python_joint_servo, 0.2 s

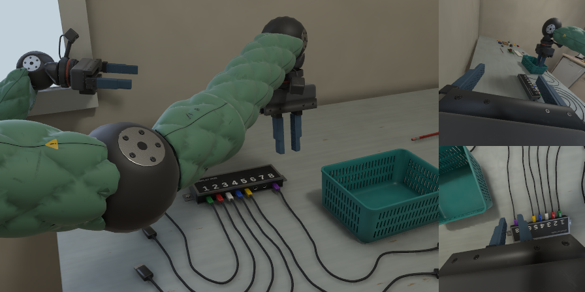R joints 71 4 -62 48 -132 105 135, 1007 -17 934, -4 -24 -97, -99 16 0, 24. L joints 12 2 19 115 56 -61 141, 805 325 1006, 88 -46 -7, -46 -89 7, 110. Torso joints 724. Camera 477 -663 1377, 44 76 -47, 87 -49 1
right.servo_j([1.244, 0.069, -1.082, 0.834, -2.303, 1.838, 2.353])
right.gripper.move(0.024)
left.servo_j([0.212, 0.038, 0.330, 2.014, 0.975, -1.057, 2.468])
left.gripper.move(0.110)
torso.move(0.724)

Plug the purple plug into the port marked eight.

finish()
